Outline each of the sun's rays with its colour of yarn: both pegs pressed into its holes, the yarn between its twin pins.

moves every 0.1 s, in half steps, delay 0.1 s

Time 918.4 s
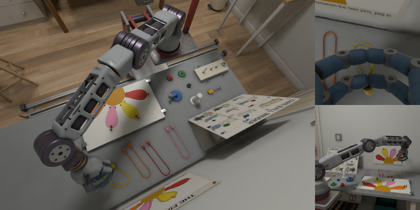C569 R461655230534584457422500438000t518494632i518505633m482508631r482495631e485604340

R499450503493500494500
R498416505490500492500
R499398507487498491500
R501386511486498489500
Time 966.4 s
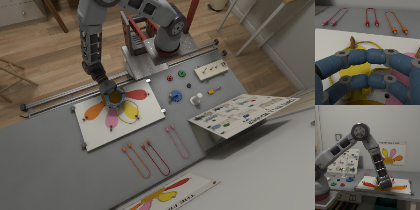C569 R466682316560531426423500437000t518494632i518505632m482507631r482493631e461576383

hold
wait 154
Rt500505496i500491494m500493495r500507495
Rt500495499i500502497m500502498r500498498
Rt500486499i500515498m500513499r500487499
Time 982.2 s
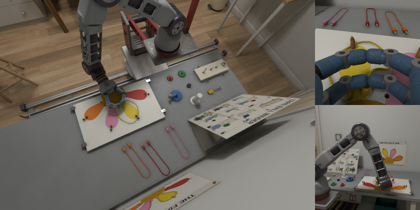C569 R466682316560531426423500437000t518494631i518505632m482507631r482493631e461576383

R502498499503500501500t500483501i500519499m500517500r500483500
R514488491510502507500t500486501m500516500r500484500
R531478481518504516500m500509501r500491501
R556466468531508523500m500503500r500497500
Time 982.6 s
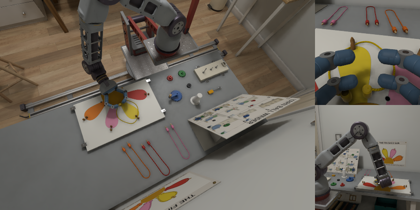C569 R467681315559536427422500437029t518477632i518522630m482523630r482477630e463574383

R575464457540512530500
R587468451546514534500t500501499
R591480449549512535500t500501499
R586488452547512529500
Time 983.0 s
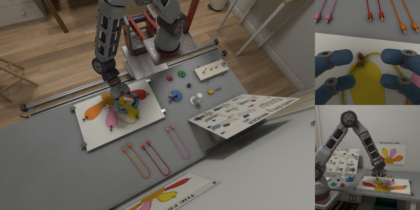C569 R482675306543566438417500444032t518476631i518524630m482524631r482476630e486556383

R577492456541510527500
R569494459537512523500
R573498457533512520500
R577502456530514517500
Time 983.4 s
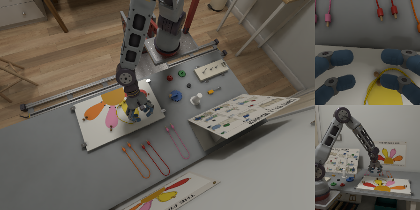C569 R497674298525587458413500450032t518476631i518524630m482524631r482476630e507549382

R583508451524516513500
R588512448518520509500
R593522448516520506500
R594528450515520504500
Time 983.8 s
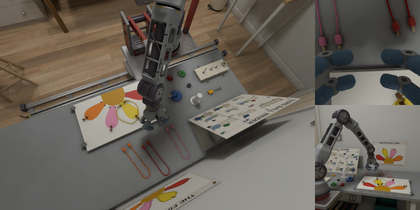C569 R514676288512595470408499460032t518476631i518524630m482524631r482476630e519551375

R585544454511516504500
R571558463505510502500
R549560473
R530548484502502499500
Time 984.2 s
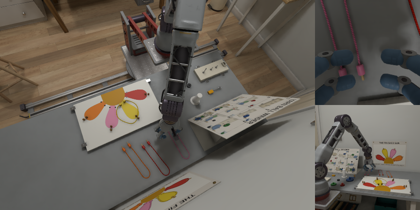C569 R530686279508597476405500468032t518476631i518524630m482524631r482476630e528557363

R514526491
R505512497
hold
hold
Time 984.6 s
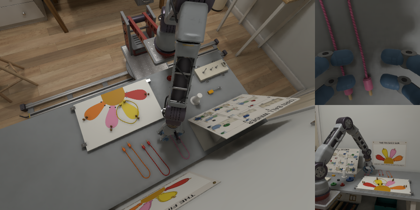C569 R533691278508597476405500469032t518476631i518524630m482524631r482476630e530562358

R498500501t500503500i500497500m500497500r500503500
R499504503499500498500t500505500i500495500m500495500r500505500
R502508504m500495500
R502510504t500503500i500495500m500495500r500505500
R502510504498498501500t500502500
